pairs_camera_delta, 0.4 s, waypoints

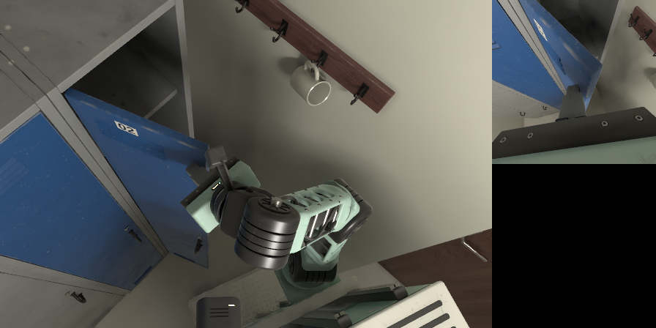R -88 13 714, -52 -34 79, 74 -65 21, 0. Camera 2594, 8 -33 -94

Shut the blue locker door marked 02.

position x=+15 y=-62 z=+22 rotation rx=-1.8 ry=+1.5 rz=-0.5
